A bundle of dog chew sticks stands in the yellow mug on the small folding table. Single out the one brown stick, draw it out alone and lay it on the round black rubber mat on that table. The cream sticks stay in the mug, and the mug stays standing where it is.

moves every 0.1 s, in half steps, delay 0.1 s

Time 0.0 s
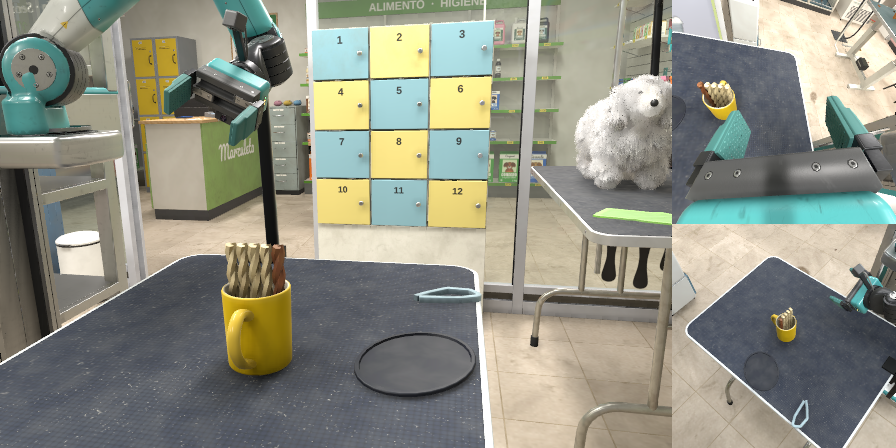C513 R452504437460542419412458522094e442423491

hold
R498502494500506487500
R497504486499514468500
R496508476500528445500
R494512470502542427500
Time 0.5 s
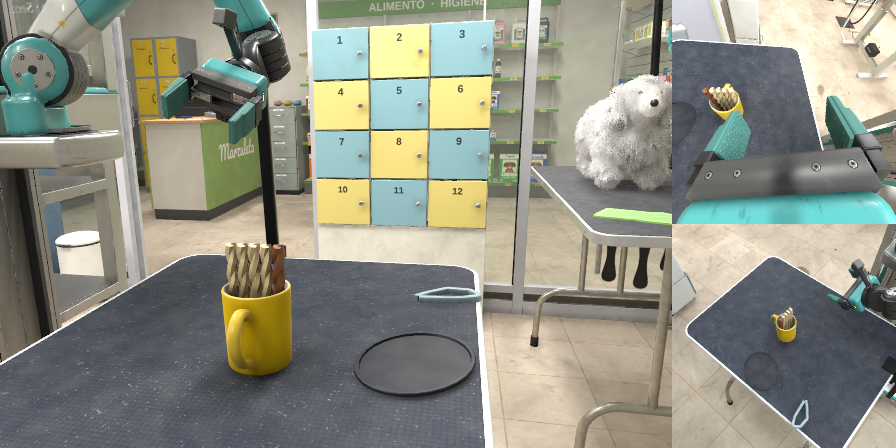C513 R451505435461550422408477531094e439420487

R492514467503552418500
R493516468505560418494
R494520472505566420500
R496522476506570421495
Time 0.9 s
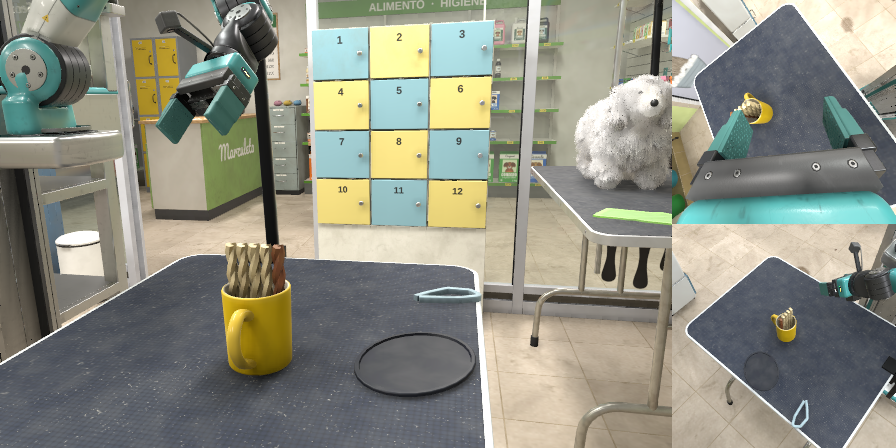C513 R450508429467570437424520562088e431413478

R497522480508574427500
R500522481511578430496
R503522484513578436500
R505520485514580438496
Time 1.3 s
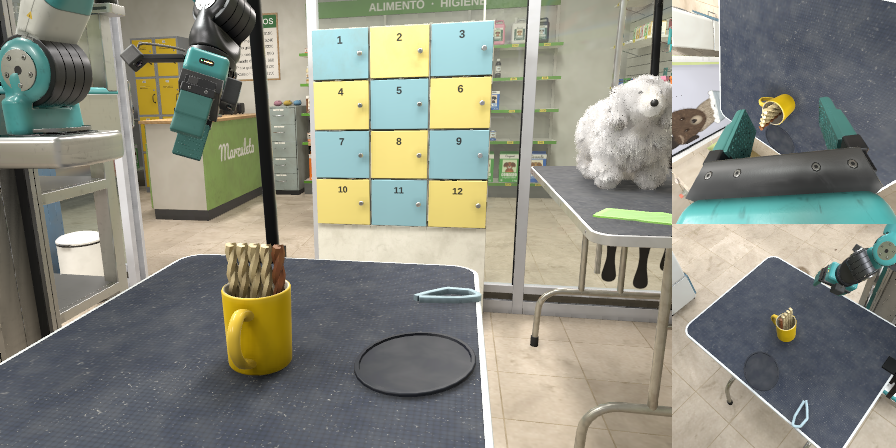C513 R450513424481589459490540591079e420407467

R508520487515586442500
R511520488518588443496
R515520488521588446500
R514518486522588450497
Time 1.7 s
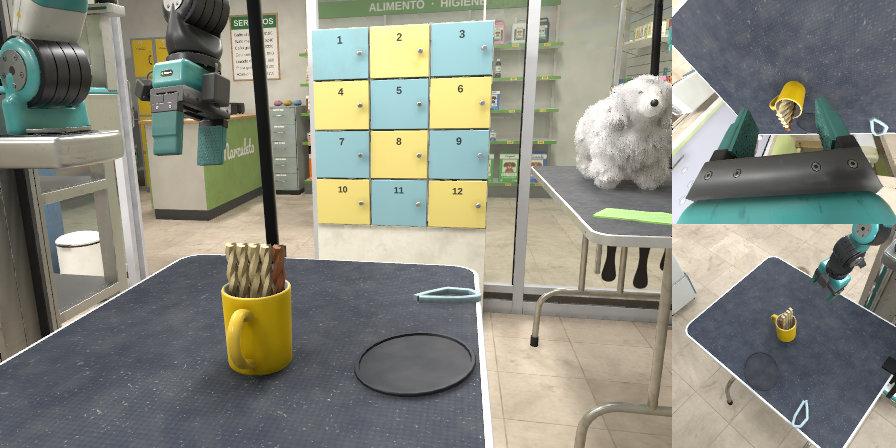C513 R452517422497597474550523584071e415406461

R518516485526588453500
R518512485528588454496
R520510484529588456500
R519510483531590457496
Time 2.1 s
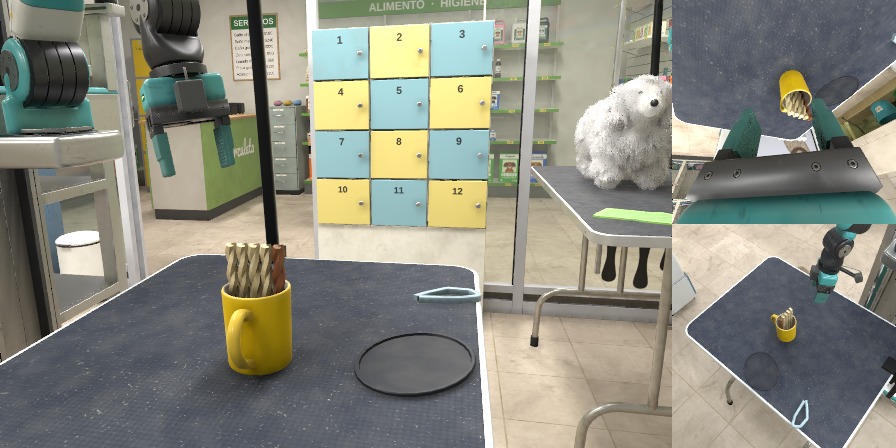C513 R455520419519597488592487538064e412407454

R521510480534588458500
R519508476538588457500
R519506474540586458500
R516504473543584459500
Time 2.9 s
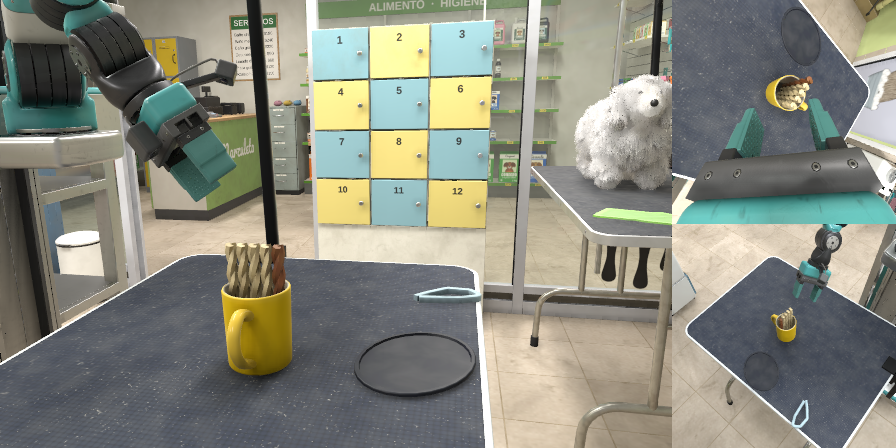C513 R462523408561578489539457418057e408413436

R503508467550574455500
R500508470547568458500
R500508475540556464500
R498506484529540473500
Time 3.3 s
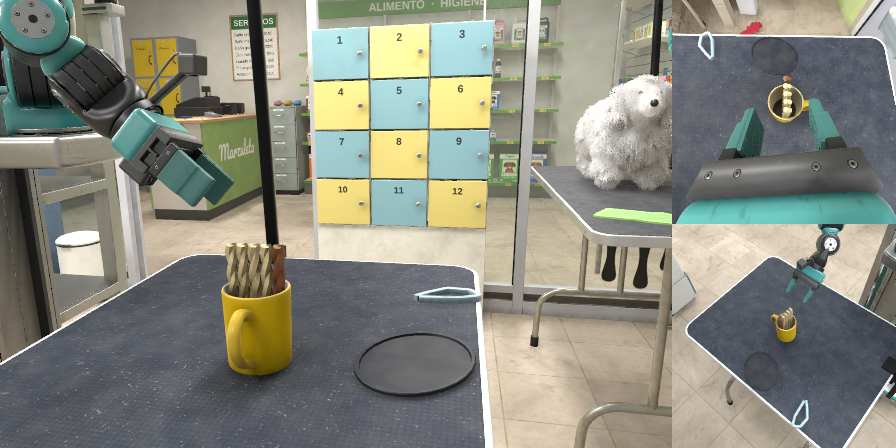C513 R463524402575563477482487403057e407421425

R499504490517524483500
R499500496507510491500
hold
hold
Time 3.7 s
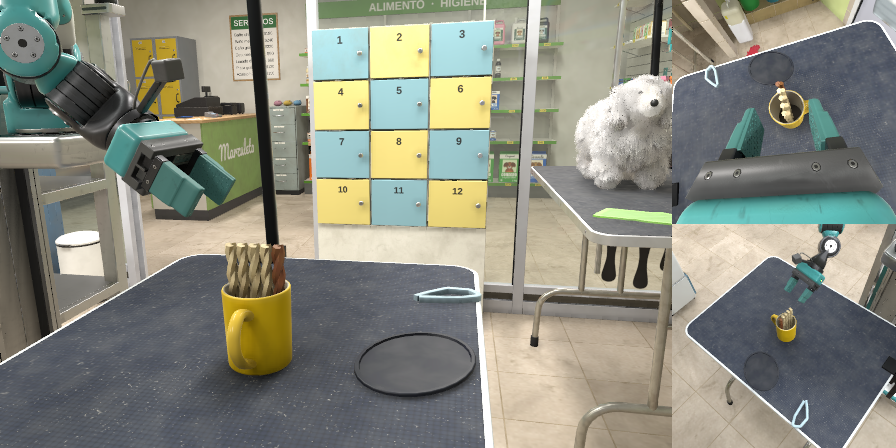C513 R463525400577557473467500406057e407425421

hold
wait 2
Re500500511
hold
Re494500519
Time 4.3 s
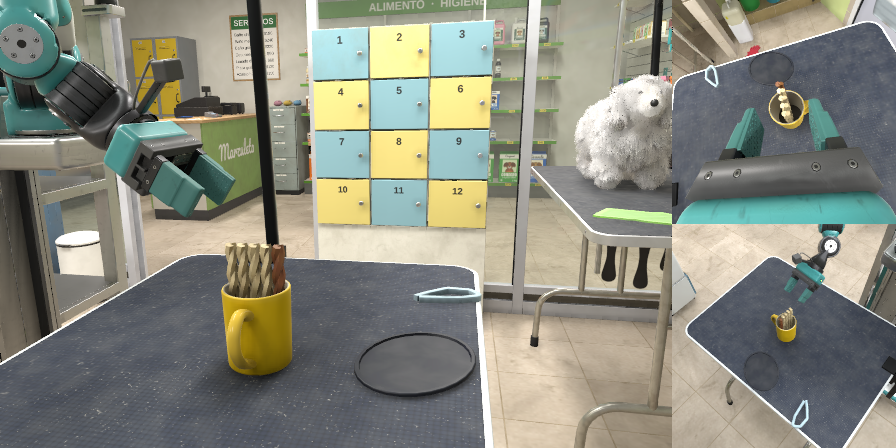C513 R463525400577557473467500406057e406425421

Re493500522
Re490502527
R500496500e491502529
Re490504531
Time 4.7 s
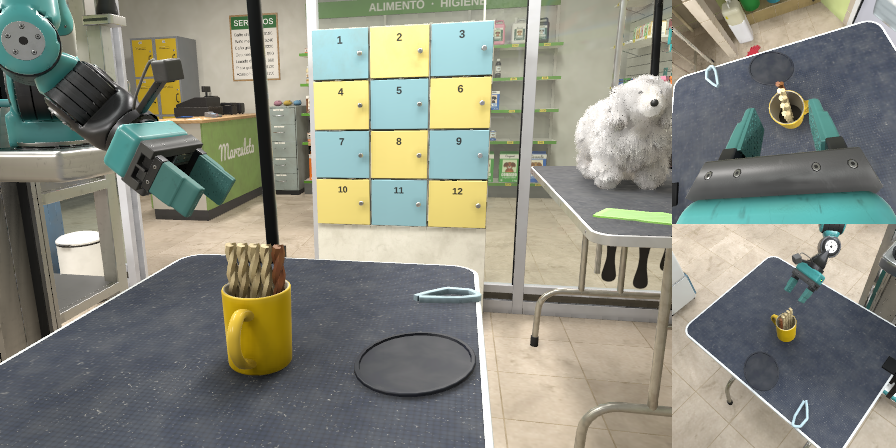C513 R463525400577557473467500406057e405426425

Re489506534
Re487510536
Re486512539
Re485514541
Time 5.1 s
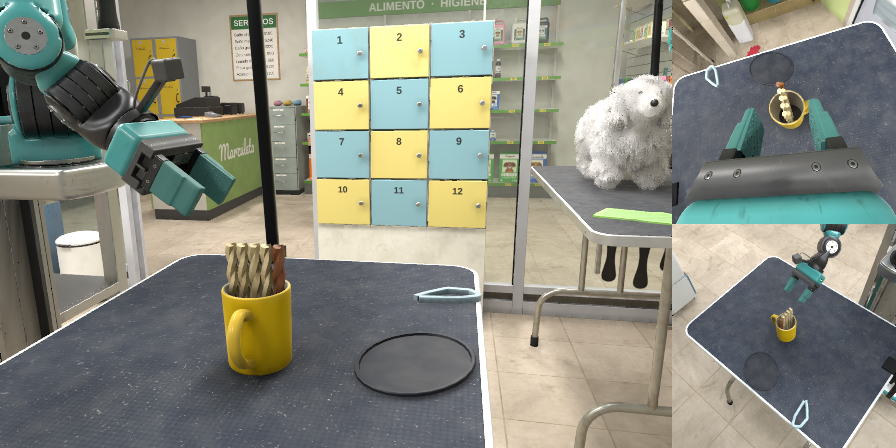C513 R463525400577557473467500406057e401428433

Re485516541
Re485518541
Re484520540
Re484522540
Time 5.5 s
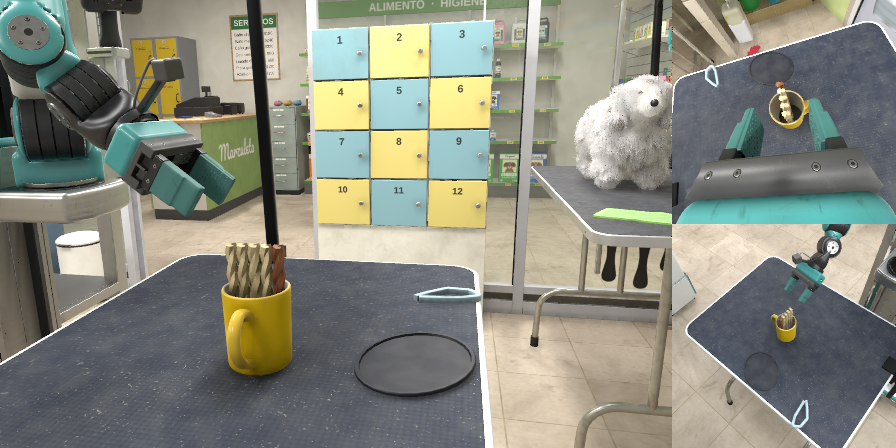C513 R463525400577557473467500406057e399430439

Re484524538
R500500500e485524537
Re485526535
Re485528535
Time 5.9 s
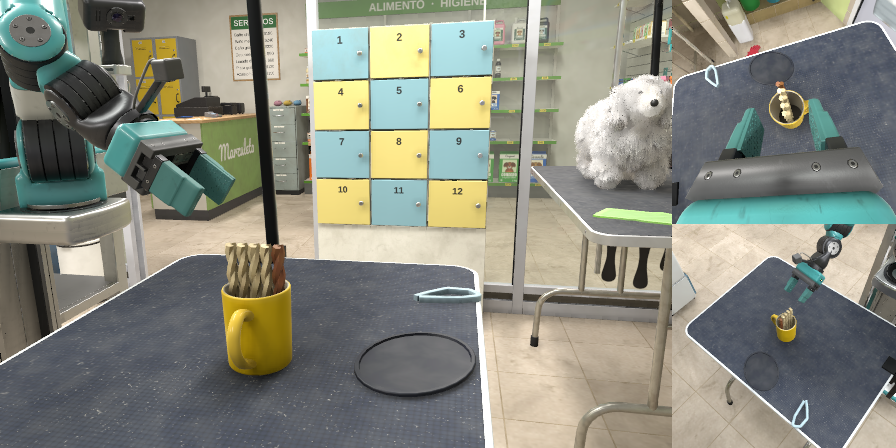C513 R463525400577557473467500406057e395437449

Re485528535
Re486530533
Re486532533
Re487532530
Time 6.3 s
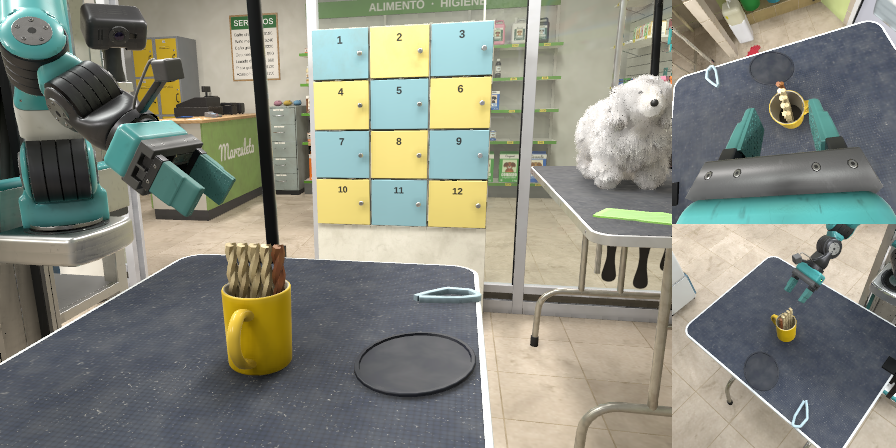C513 R463525400577557473467500406057e391443456

R500502500e489526523
Re493522517
Re494516513
Re495514510
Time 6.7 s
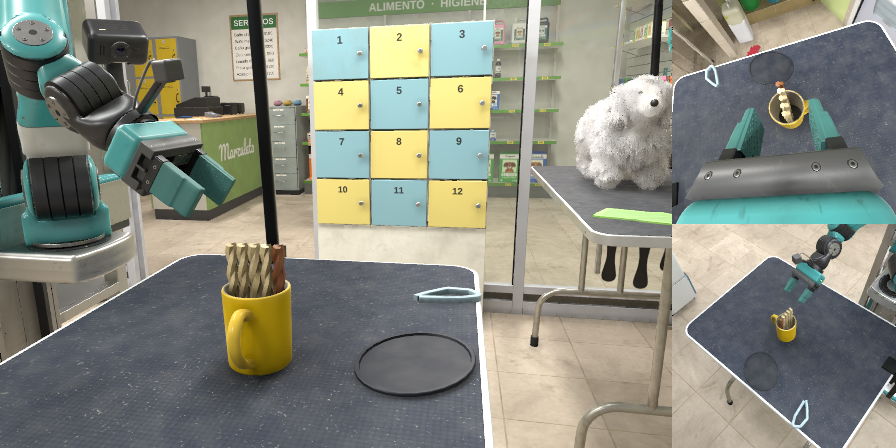C513 R463525400577557473467500406057e390448460

hold
hold
hold
hold
R518510491497500497500
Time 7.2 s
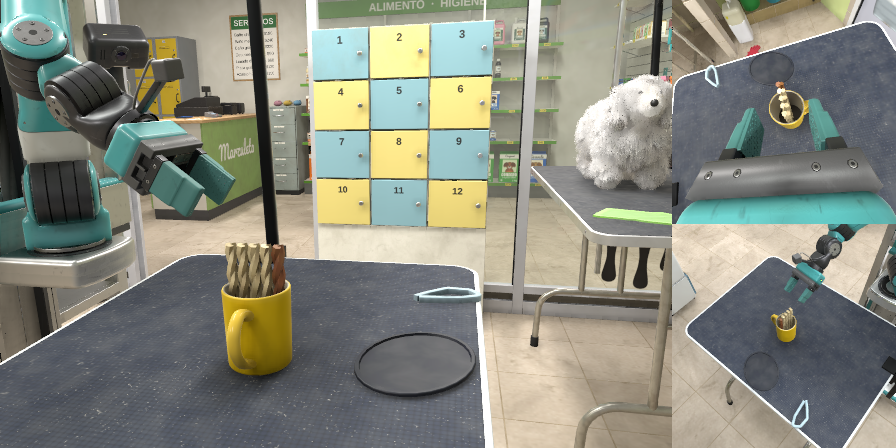C513 R463525400577557473467500406057e389449461

R534522482495500491500
R544536476491500486500
R543542476490500482500
R539552480489500481500
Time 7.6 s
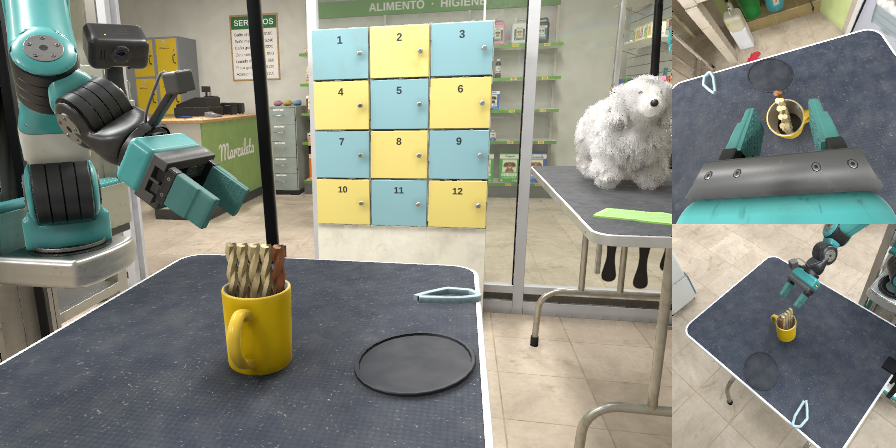C513 R468529397580552471467499406057e393451454

R529556486489500481500
R518554491490500484500
R511546494492500490500
R508538497495500493500
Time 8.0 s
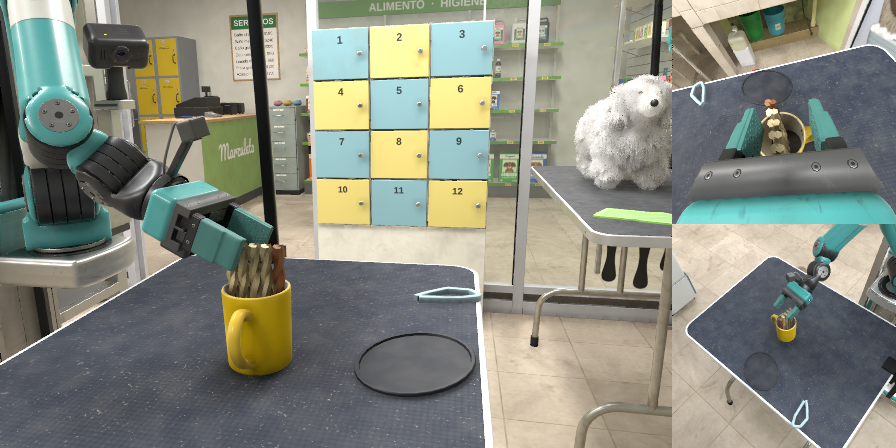C513 R475541394586538468467495406057e403460437

R504532499
R500528500
R500524500
hold
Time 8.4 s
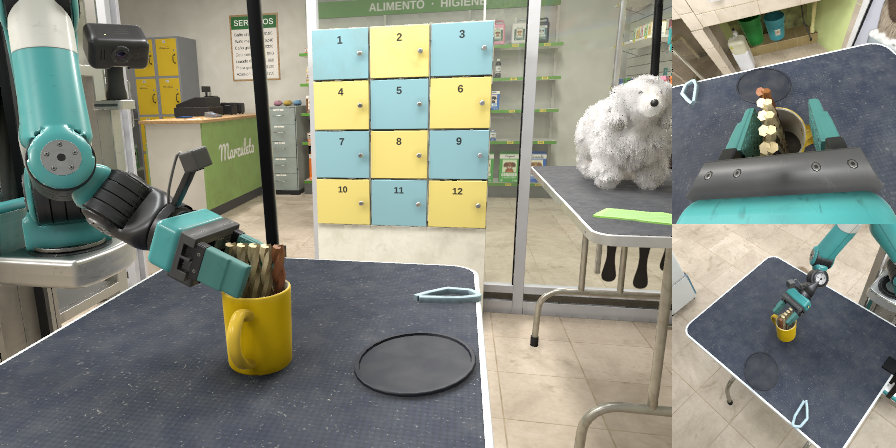C513 R476547393587536467467495406057e405465431

hold
R500500500
hold
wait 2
R500502500500500500473
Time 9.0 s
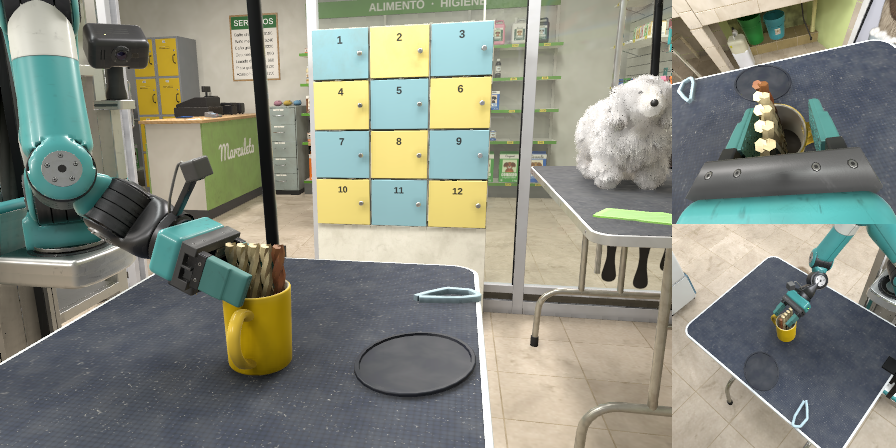C513 R476548393587536467467495406057e406465430

R501504497
hold
R500506500
hold
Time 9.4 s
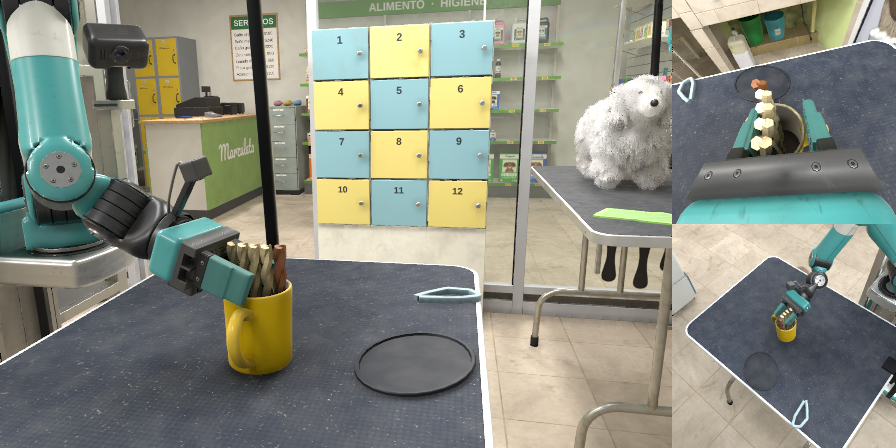C513 R476548393587536467467495406045e406466430

hold
R503506501
hold
hold
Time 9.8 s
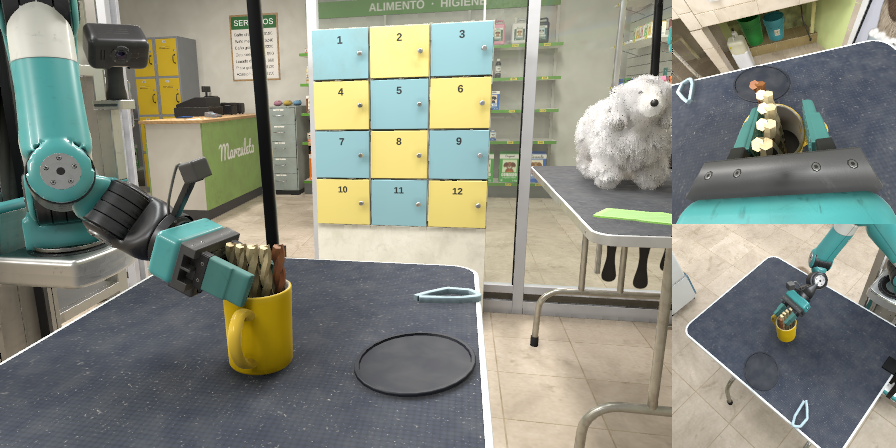C513 R476549393587535467466495406044e406466430

hold
hold
R499504503501504502500
R499504503501510502500
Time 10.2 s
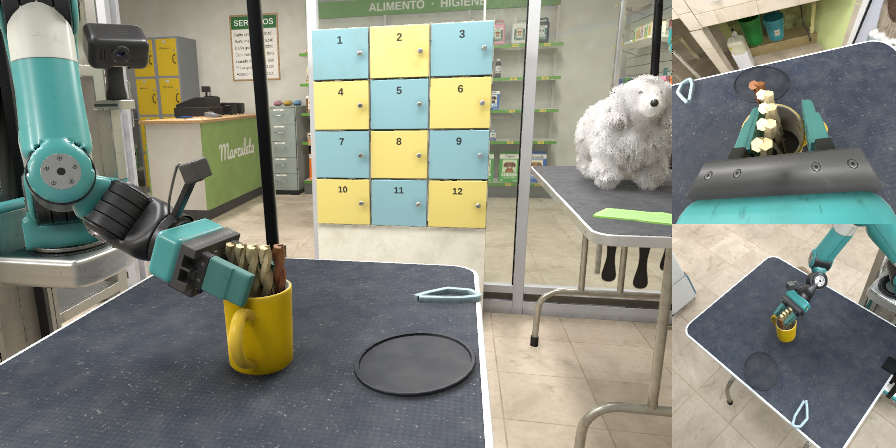C513 R476549393587535466465495406043e406466430

R499504503501514502500
R498504501501514502500
R498504501501516502500
R498504501501514502500
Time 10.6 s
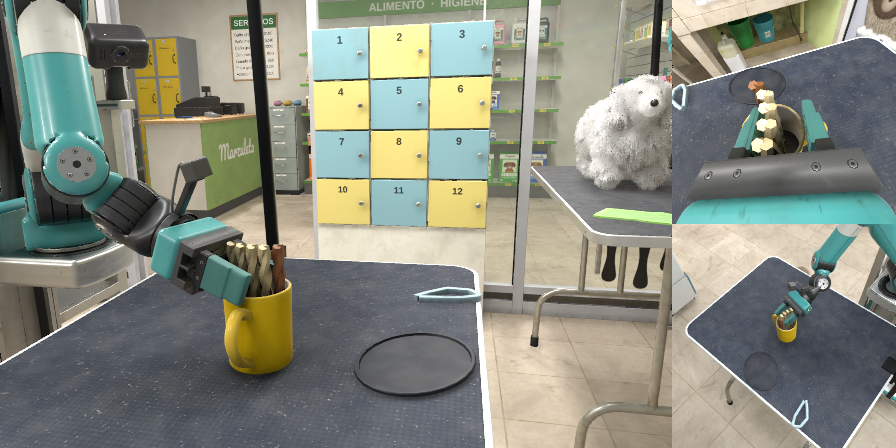C513 R475549393584536459458495410043e407464433

R498504501501510502500
hold
hold
hold
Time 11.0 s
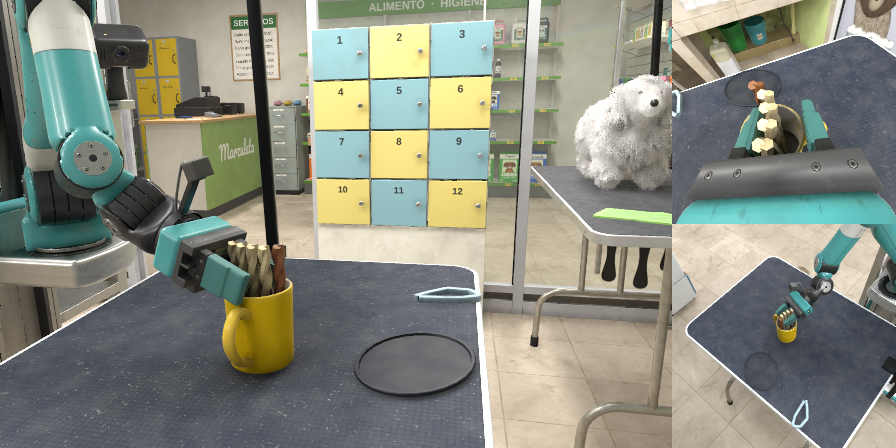C513 R475549393581535454452495412042e408463436

hold
R500500500500500500500
hold
hold
hold
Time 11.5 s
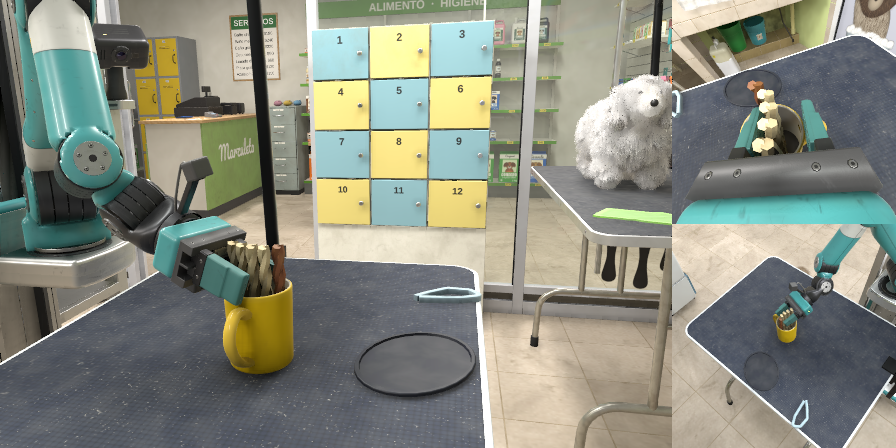C513 R475549393581535454452495412042e408463436

R500500500500500500510
R500500500500500500507
hold
hold
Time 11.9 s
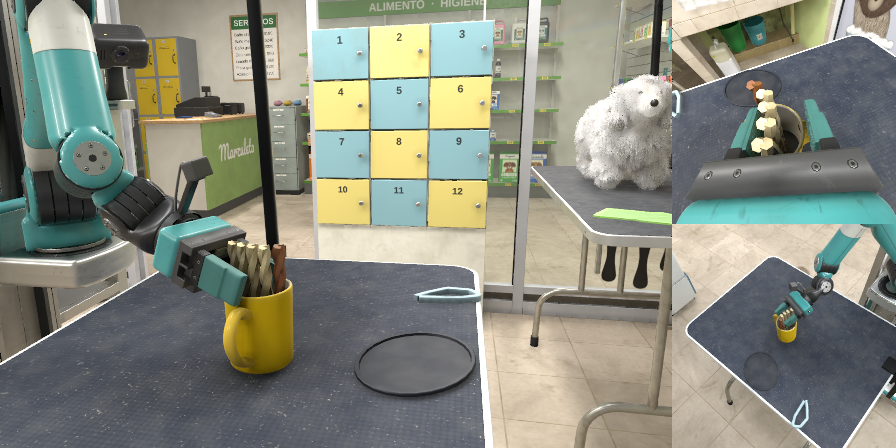C513 R475549393581535454452495412049e408463436

hold
R500496500499500498500
R498490501498500494500
R501486502495500487500
R504484505492498477491
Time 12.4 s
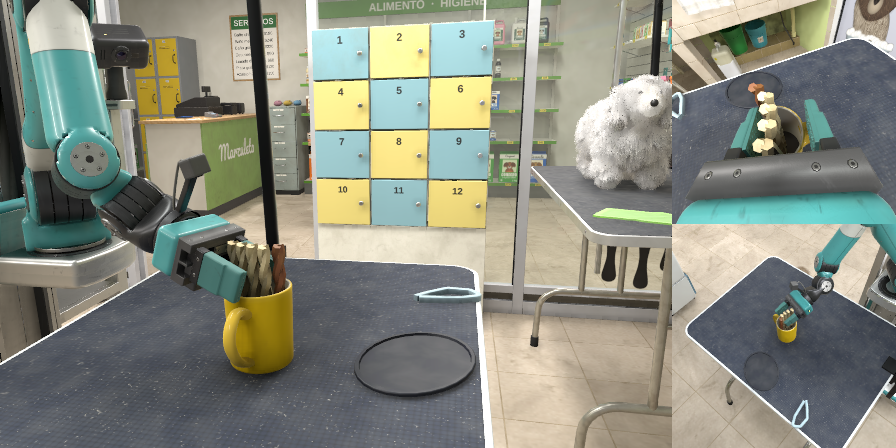C513 R475547393583531453452496412049e408464434

R506488506491498474500
R509494507491500475489
R513498508495500479500
R513500506495500485500
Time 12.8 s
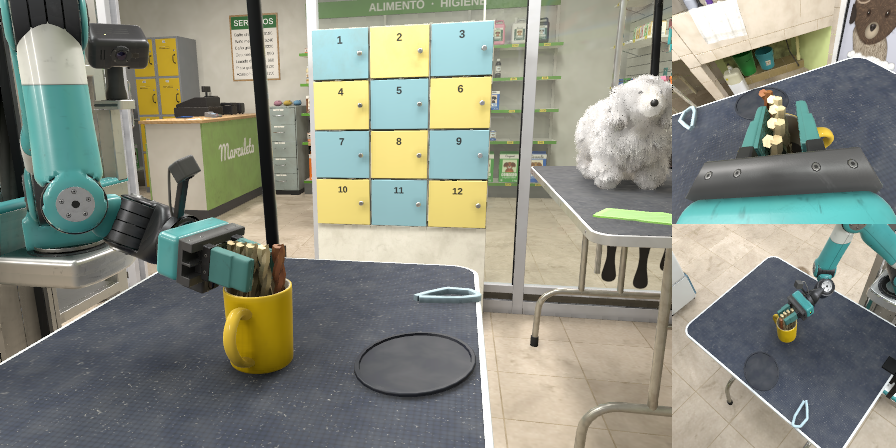C513 R477545395587516453452499412030e410471426

R510502503
R505502502499500496500
hold
R500500500500500500470
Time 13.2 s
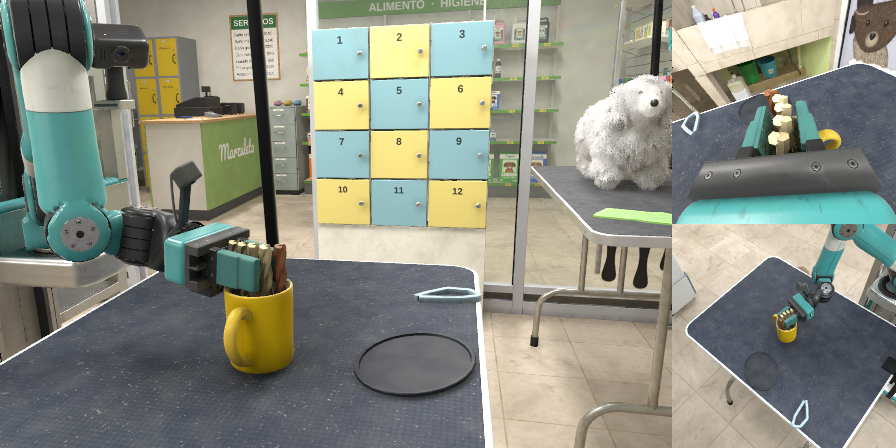C513 R478545395587511453452500412030e413477420

hold
hold
hold
hold
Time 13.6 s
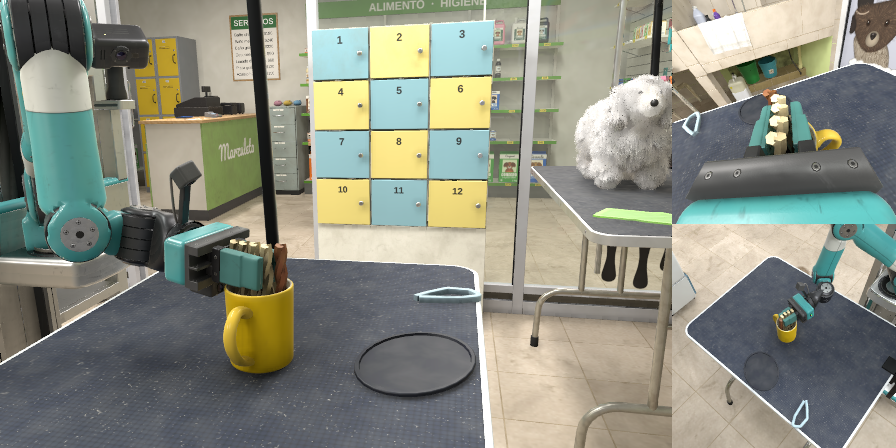C513 R478545395587511453452500412019e413477420

hold
hold
hold
hold
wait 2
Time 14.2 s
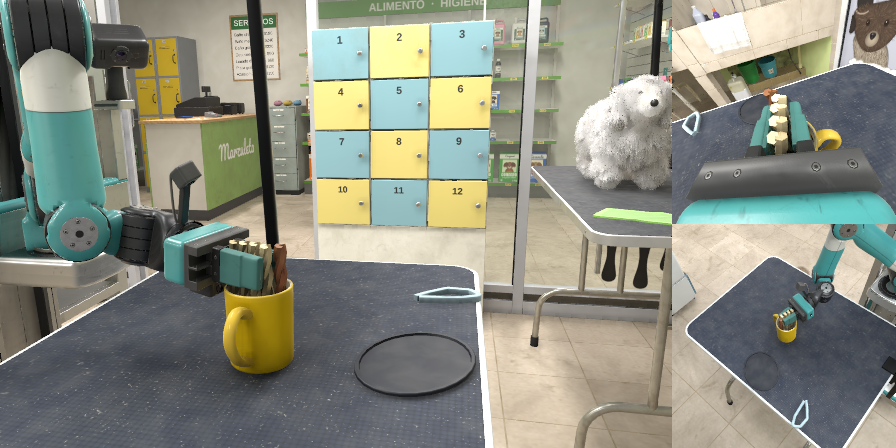C513 R478545395587511453452500412018e413477421

hold
hold
hold
hold
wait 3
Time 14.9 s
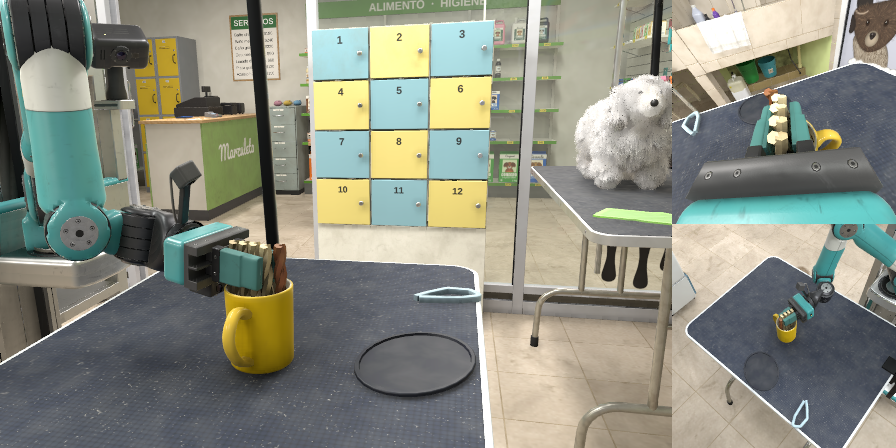C513 R478546395587511453452500412017e412477421

hold
hold
hold
hold
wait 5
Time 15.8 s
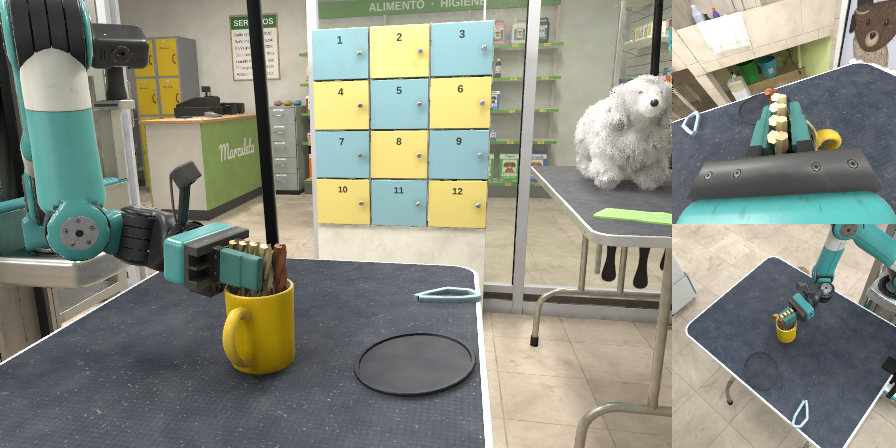C513 R478546395587511453452500412017e413477421

hold
hold
hold
hold
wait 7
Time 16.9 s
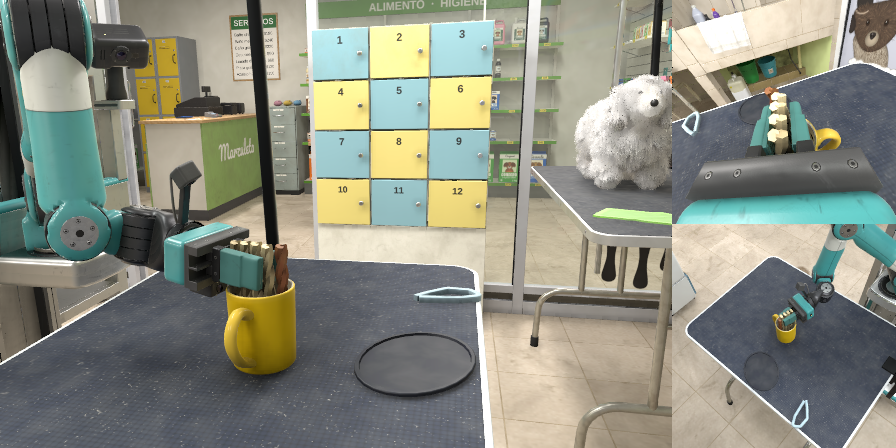C513 R478546395587511452452500412017e413477421

hold
hold
hold
hold
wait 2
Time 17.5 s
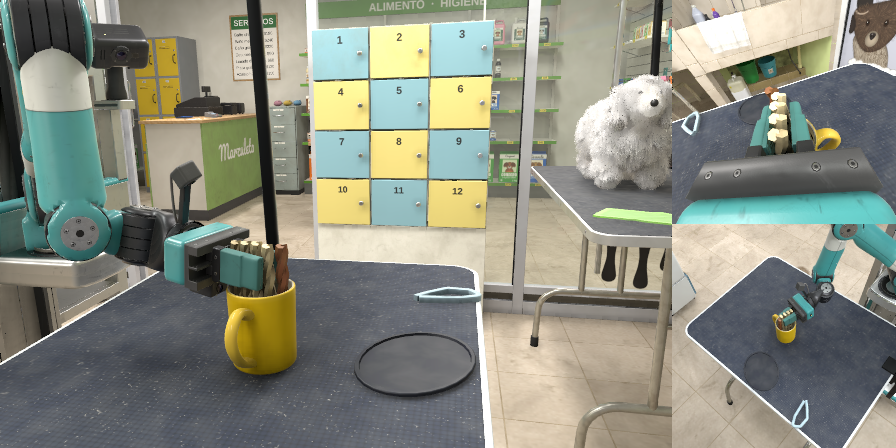C513 R478546395587511452452500412018e413477421

hold
hold
hold
hold
hold
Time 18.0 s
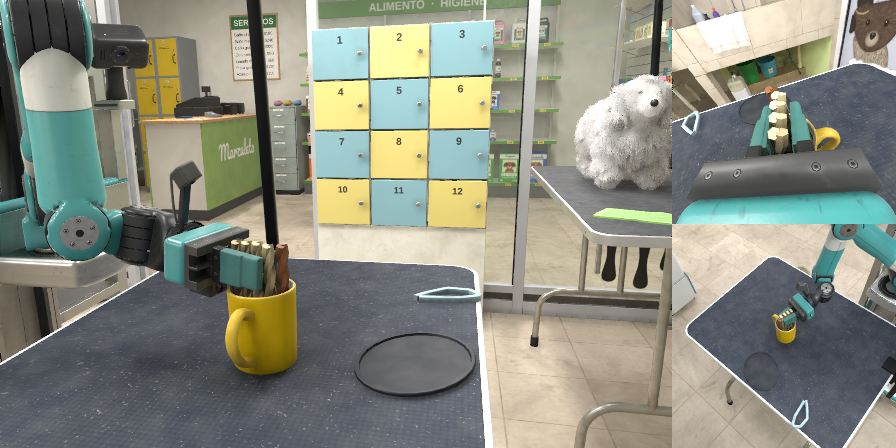C513 R478546395587511452452500412018e413477421

hold
hold
hold
hold
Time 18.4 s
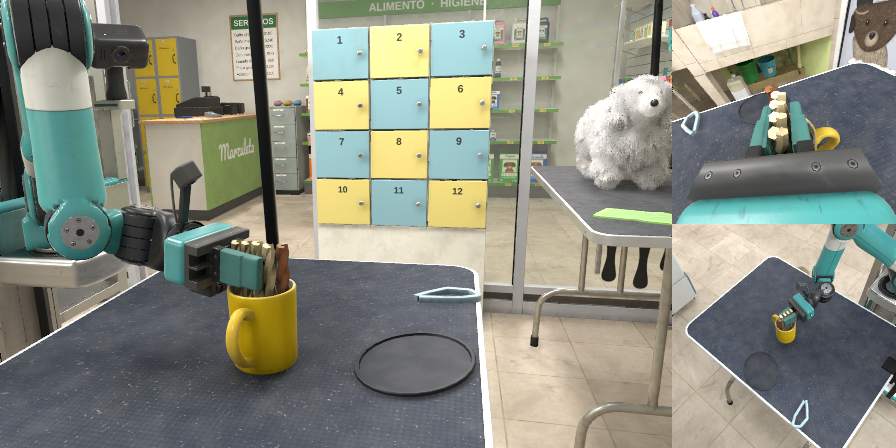C513 R478546395587511452452499412018e413477421

hold
hold
hold
hold
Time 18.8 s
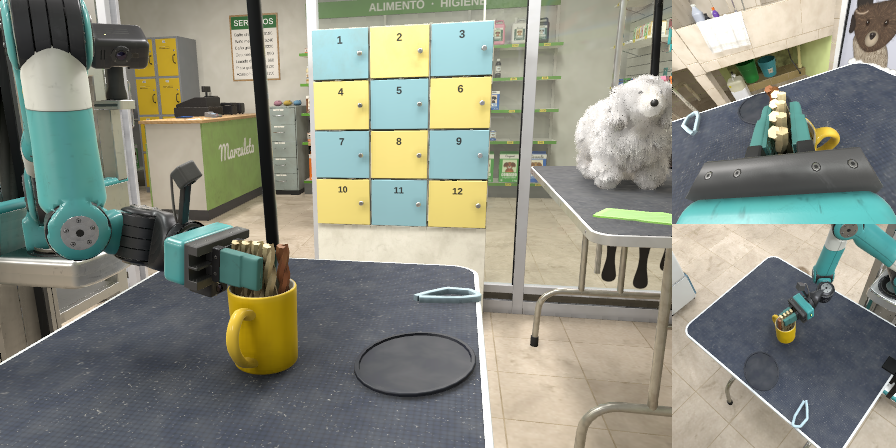C513 R478546396587511452452499412018e413477421

hold
hold
hold
hold
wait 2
